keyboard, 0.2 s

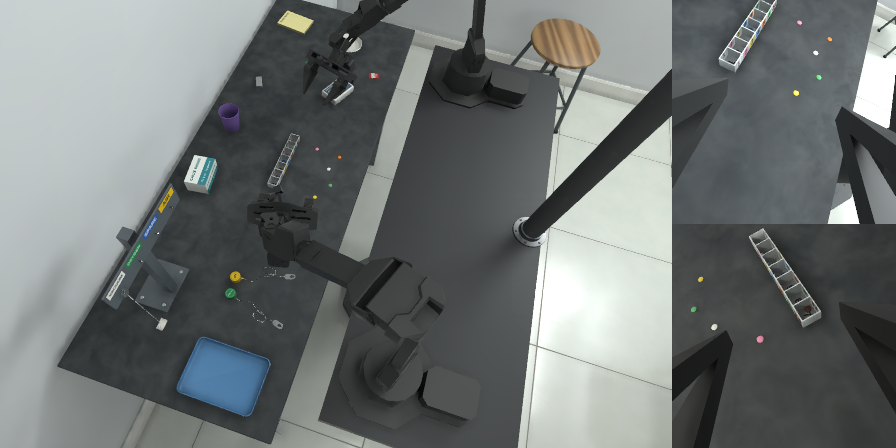R -4 935 877, -45 63 -64, -81 0 58, 66. L -56 890 517, 10 62 78, 99 -2 -11, 66. Camera 1073, 5 89 45, 100 -6 0

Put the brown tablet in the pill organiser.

R> d1 w1
